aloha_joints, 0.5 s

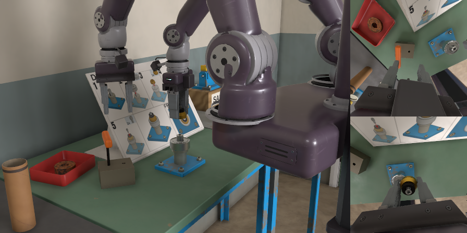R joints -32 28 25 89 0 39 -165, 415 31 153, -1 -1 -100, 30 -95 1, 41. L joints 7 16 24 101 1 40 -40, 427 232 204, -1 -2 -100, -52 -85 2, 50. Torso joints 788. Base. Camera -374 733 456, 72 -63 -29, -66 -75 -2
[0.124, 0.275, 0.411, 1.768, 0.022, 0.696, -0.691, 0.53, -0.559, 0.492, 0.437, 1.547, -0.008, 0.674, -2.885, 0.44, 0.788, 0.000, 0.000, 0.000]

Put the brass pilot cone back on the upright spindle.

[0.209, 0.387, 0.450, 1.707, 0.010, 0.602, -0.645, 0.53, -0.658, 0.506, 0.477, 1.571, 0.003, 0.593, -2.876, 0.38, 0.789, 0.000, 0.000, 0.000]
